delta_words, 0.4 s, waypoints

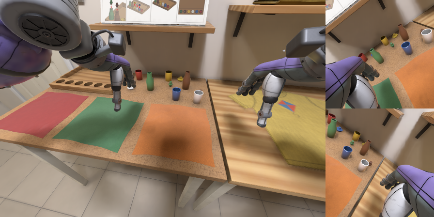R 223 188 223, 0 100 0, 14 0 99, 96, tips 15 -12 123, 21 106 124, 4 106 125, -13 107 122. L -112 199 284, 0 100 0, -14 0 -99, 96, tips 15 12 123, 21 -106 124, 4 -106 125, -13 -107 122. Base. Head 8 42. Camera 361, 0 67 74, 100 0 0

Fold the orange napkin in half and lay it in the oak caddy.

R up 1 near 2 tipaway 0 L up 1 near 2 tipaway 0 B511500500
